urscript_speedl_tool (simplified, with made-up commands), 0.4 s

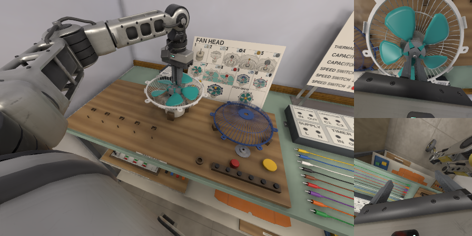R 398 220 -133, 0 100 0, -96 0 -29, 110. L 1 294 487, 1 100 1, -80 0 60, 10. Base. Head 32 47. Camera 478, 0 73 68, 100 0 0

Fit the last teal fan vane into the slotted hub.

right: speedl(in_tool([0.000, 0.000, 0.000, 0.00, 0.00, 0.00]), a=5)
right: rq_move(0)
left: speedl(in_tool([0.000, 0.000, 0.011, 0.00, 0.00, 0.00]), a=5)
left: rq_move(254)
set_base([0.000, 0.000, 0.000])
set_head([0.00, 0.00])
